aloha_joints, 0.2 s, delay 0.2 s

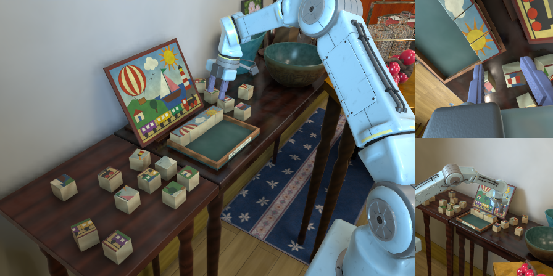R joints 43 53 23 68 -27 76 -115, 620 -296 94, 7 21 -97, 93 -37 -2, 49. Torso joints 540. Base. Camera 104 513 595, 47 -68 -57, -82 -58 1
[0.747, 0.926, 0.397, 1.183, -0.473, 1.318, -2.008, 0.67, 0.540, 0.000, 0.000, 0.000]

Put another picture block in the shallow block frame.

[0.665, 0.991, 0.207, 1.014, -0.261, 1.207, -1.262, 0.67, 0.540, 0.000, 0.000, 0.000]
